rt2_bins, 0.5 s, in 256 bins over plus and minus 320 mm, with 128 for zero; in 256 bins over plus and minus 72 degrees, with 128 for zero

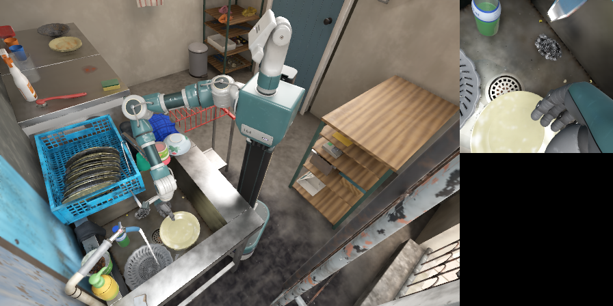R 417 -214 204, 12 51 -85, -12 -84 -52, 52, tips 15 13 125, 21 80 125, 4 80 125, -12 81 122, -28 83 109. Base. Camera 771 194 1251, -61 -26 -75, -48 87 9

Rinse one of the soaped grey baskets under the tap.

0 114 125 107 128 125 130 117 128 128 128 128 128 128 128 128 128 128 128 128 128 128 128 128 128 128
